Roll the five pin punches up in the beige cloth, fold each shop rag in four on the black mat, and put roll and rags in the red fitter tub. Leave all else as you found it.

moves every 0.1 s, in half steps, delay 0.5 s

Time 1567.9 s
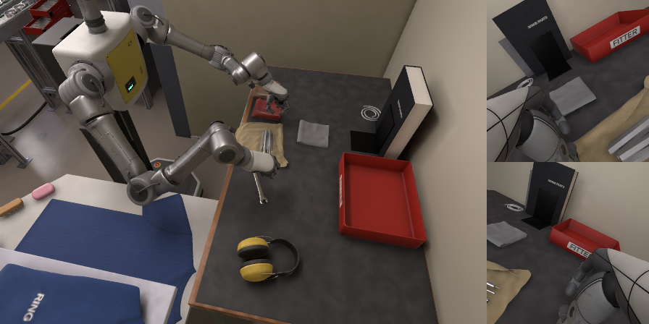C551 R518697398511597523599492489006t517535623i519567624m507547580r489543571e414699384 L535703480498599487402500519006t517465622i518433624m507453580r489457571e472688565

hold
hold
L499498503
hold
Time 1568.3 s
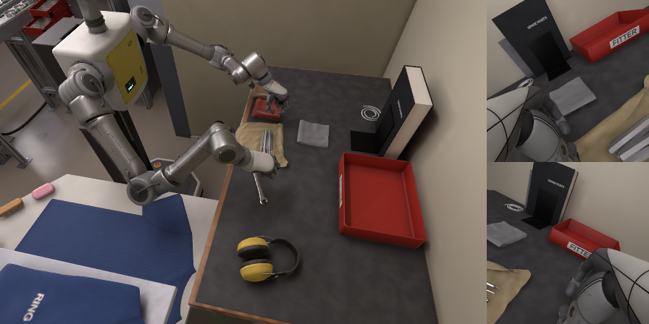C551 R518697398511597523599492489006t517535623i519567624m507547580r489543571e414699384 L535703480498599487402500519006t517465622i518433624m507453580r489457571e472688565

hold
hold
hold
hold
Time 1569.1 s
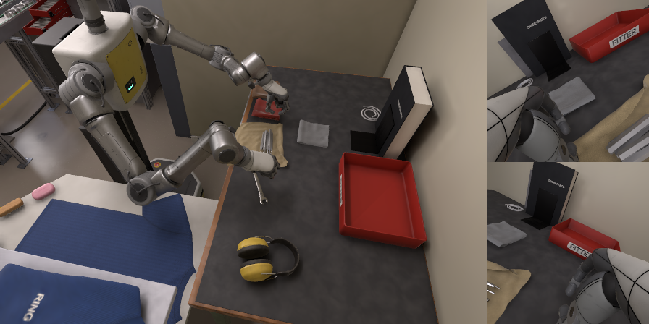C551 R518697398511597523599492489006t517535623i519567624m507547580r489543571e414699384 L535703480498599487402500519006t517465622i518433624m507453580r489457571e472688565

hold
hold
hold
hold
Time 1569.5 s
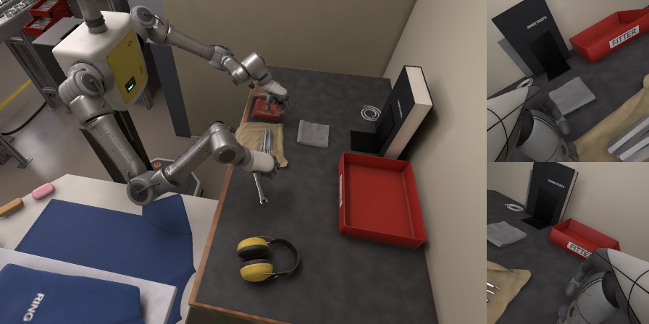C551 R518697398511597523599492489006t517535623i519567624m507547580r489543571e414699384 L535703480498599487402500519006t517465622i518433624m507453580r489457571e472688565

hold
hold
hold
hold
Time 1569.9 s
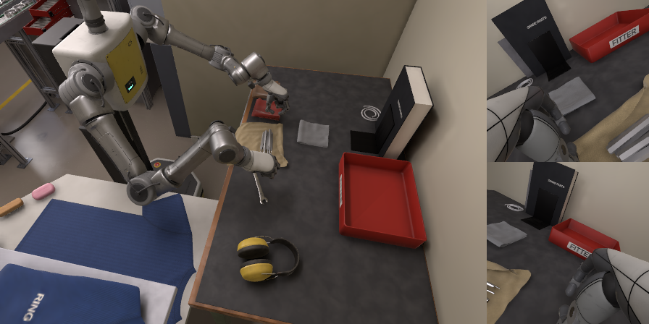C551 R518697398511597523599492489006t517535623i519567624m507547580r489543571e414699384 L535703480498599487402500519006t517465622i518433624m507453580r489457571e472688565

hold
hold
hold
hold
hold
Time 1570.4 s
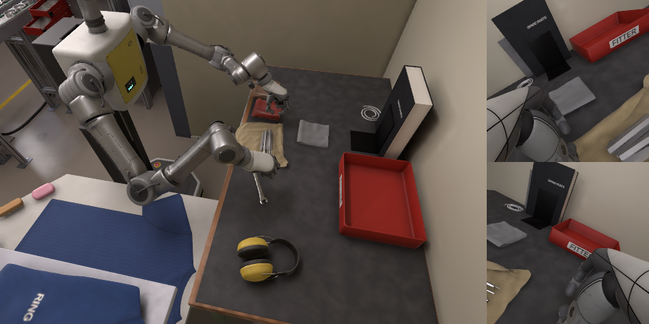C551 R518697398511597523599492489006t517535623i519567624m507547580r489543571e414699384 L535703480498599487402500519006t517465622i518433624m507453580r489457571e472688565

hold
hold
hold
hold
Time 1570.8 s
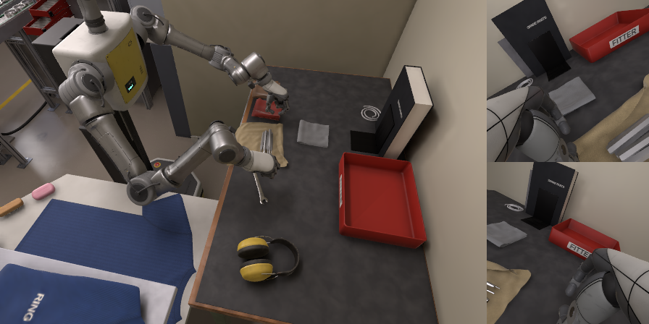C551 R518697398511597523599492489006t517535623i519567624m507547580r489543571e414699384 L535703480498599487402500519006t517465622i518433624m507453580r489457571e472688565

Rt500499501i499502502m500500501
Rt498492506i499512508m500499510r500499506
Rt495476512i499527512m498513535r499502528
Rt493463510i503537509m499545551r498530555
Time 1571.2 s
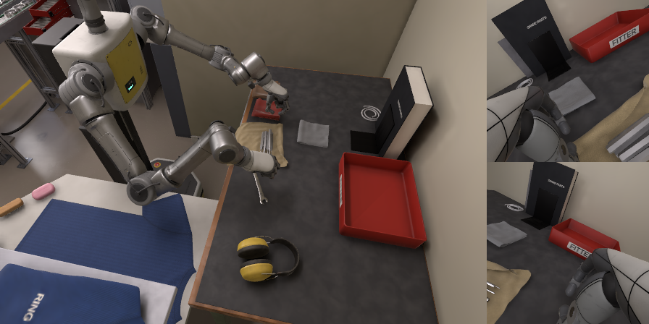C551 R518697398511597523599492489006t517535623i519567624m507547580r489543571e414699384 L535703480498599487402500519006t517465622i518433624m507453580r489457571e472688565

Rt494465504i506532503m499560543r498561553
Ri506518499m502552520r499561532
Ri505507499r501543507
Rt499495499m501511499r501518499
Rr501509498
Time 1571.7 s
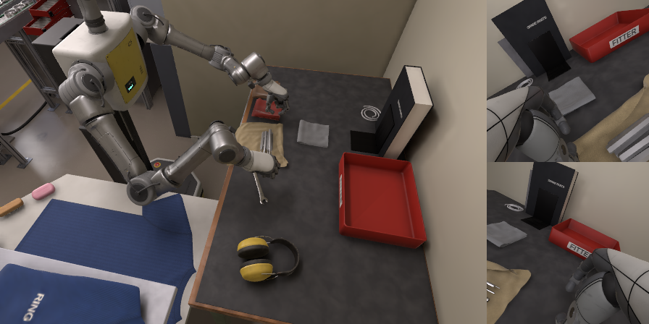C551 R518697398511597523599492489046t512514634i518593636m505558615r488545601e414699384 L535703480498599487402500519006t517465622i518433624m507453580r489457571e472688565

Rm500503500
Lt500501501i500498502m500500502
Lt498508506i499489508m500501510r500501506
Lt495524512i501473512m498488534r499498528
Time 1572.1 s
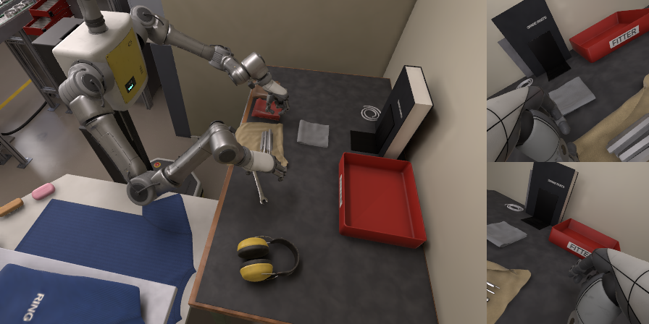C551 R518697398511597523599492489103t509491633i525612635m507610635r488609632e414699384 L535703480498599487402500519006t517465622i518433624m507453580r489457571e472688565

Lt493538510i505462509m497456551r499477552
Lt494535505i507468503m499443544r498441553
Lm502452521r501438533
Lt499509498i503494498m503475502r501457509
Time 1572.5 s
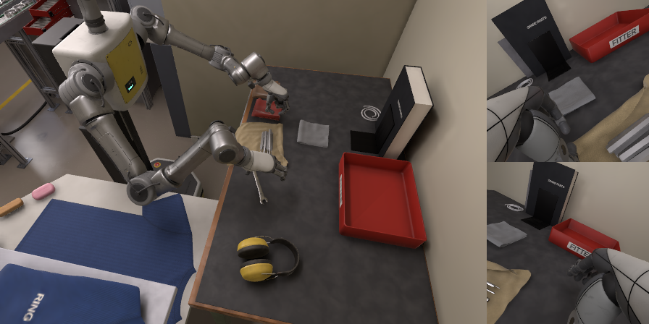C551 R518697398511597523599492489104t509489633i525612635m507613635r488613631e414699384 L535703480498599487402500519009t517467624i518430627m507454583r489457572e472688565

Lt499505498m501486499r501482499
Lt500503499r500490498
Lr500493499
hold
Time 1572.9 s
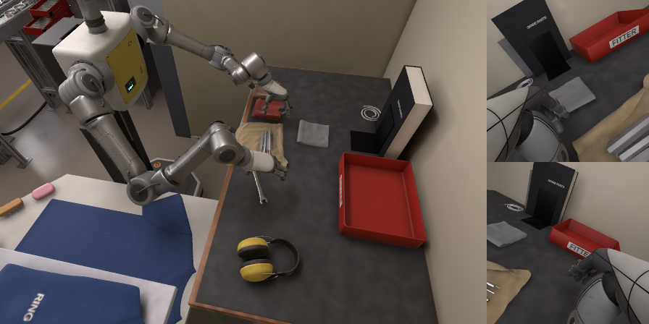C551 R518697398511597523599492489104t509489633i525612635m507613635r488613631e414699384 L535703480498599487402500519094t509506634i524390635m505401636r488409633e472688565

R500498504t501506501i500496500m500496500r500495500 Lt501493501i500499499m500505500r500505500
R501500506t501509501i500493500m500492500r500492500 Lt502489501i500502499m500509500r500510500
R505500511498498501500t502511500i500490500m500490500r500489500 L498498505t502487501i500505499m500511500r500512500
R507500515t502511500i500490500m500489500r500489500 L499498507498502501500t502488500i500506498m500511500r500511500
